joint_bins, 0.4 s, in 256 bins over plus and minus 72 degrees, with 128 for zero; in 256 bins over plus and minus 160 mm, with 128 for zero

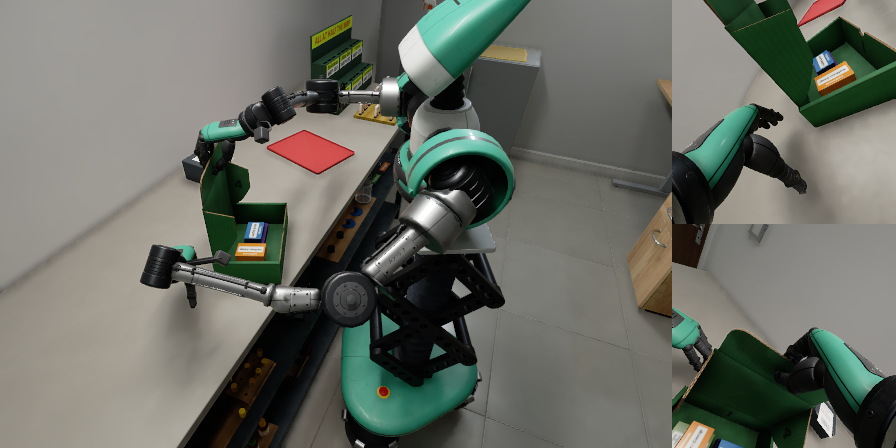R joints 89 14 -72 97 30 -90 69, 564 69 1120, 35 1 -94, 93 7 35, 0, tips 15 37 125, 21 50 125, 4 51 125, -13 51 122, -29 53 111. L joints 56 37 -31 64 89 -82 -66, 591 243 927, 4 -13 -99, -29 95 -14, 96, tips 15 12 123, 21 -106 124, 4 -106 126, -13 -107 122, -28 -104 102. Torso joints 273. Base. Camera 261 836 1594, 1 -77 -63, -100 -3 3

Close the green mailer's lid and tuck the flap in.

125 133 122 145 112 123 138 1 129 136 123 127 123 126 128 126 127 129 126 127 129 128 128 134 114 121 118 125 125 119 255 128 128 128 128 128 128 128 128 128 128 128 128 128 128 128 128 128 128 128
